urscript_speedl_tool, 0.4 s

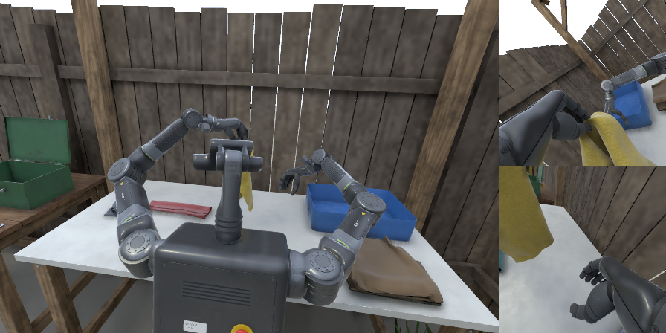R 197 478 984, -29 94 -18, -61 -4 79, 52, tips 15 13 124, 21 80 125, 4 81 126, -13 81 122, -28 83 109. L -17 233 912, 54 80 25, -77 59 -24, 0, tips 17 -39 126, 23 -55 127, 4 -54 127, -12 -43 120, -27 -49 109. Base. Camera 641, 1 35 94, 100 -4 0

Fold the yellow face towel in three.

speedl(in_tool([0.000, 0.000, 0.000, 0.00, 0.00, 0.00]), a=5) # right
rq_move(116) # right
set_thumb([0.000, 0.000, 0.000]) # right
set_index([0.000, 0.000, 0.000]) # right
set_middle([0.000, 0.000, 0.000]) # right
set_ring([0.000, 0.000, 0.000]) # right
set_little([0.000, 0.000, 0.000]) # right
speedl(in_tool([0.000, 0.000, 0.000, 0.00, 0.00, 0.00]), a=5) # left
rq_move(255) # left
set_thumb([0.000, 0.000, 0.000]) # left
set_index([0.000, 0.000, 0.000]) # left
set_middle([0.000, 0.000, 0.000]) # left
set_ring([0.000, 0.000, 0.000]) # left
set_little([0.000, 0.000, 0.000]) # left
set_base([0.000, 0.000, 0.000])
